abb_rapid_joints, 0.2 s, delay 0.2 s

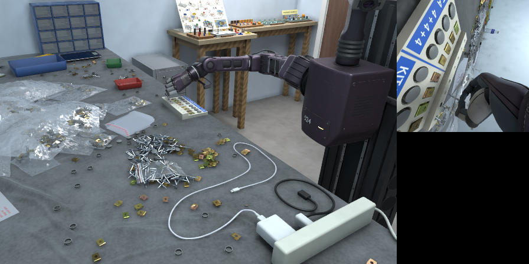R joints 120 108 -118 106 93 -29 -82, 446 -501 57, 68 -50 -53, 59 81 0, 0, tips 15 32 90, 16 44 92, 5 38 54, -8 35 48, -18 35 44. Torso joints 434. Base. Camera 726 705 512, -29 -84 -45, -95 32 1
MoveAbsJ [119.7,108.1,-118.1,105.6,92.7,-28.6,-81.8], vmax, fine, tool0;
g_MoveTo 0.0;
Set_thumb [14.7,32.4,90.3];
Set_index [16.0,44.0,91.8];
Set_middle [5.4,38.0,53.7];
Set_ring [-8.2,35.4,48.2];
Set_little [-18.4,35.2,43.9];
Set_torso [433.5];
Set_base [0.0,0.0,0.0];

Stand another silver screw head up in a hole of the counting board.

MoveAbsJ [119.0,108.9,-119.3,106.3,92.5,-26.9,-82.2], vmax, fine, tool0;
Set_thumb [15.6,36.0,88.4];
Set_index [17.1,40.3,89.4];
Set_middle [5.4,37.5,53.1];
Set_ring [-8.3,34.9,47.8];
Set_little [-18.2,35.2,43.9];
Set_base [0.0,-0.1,0.0];
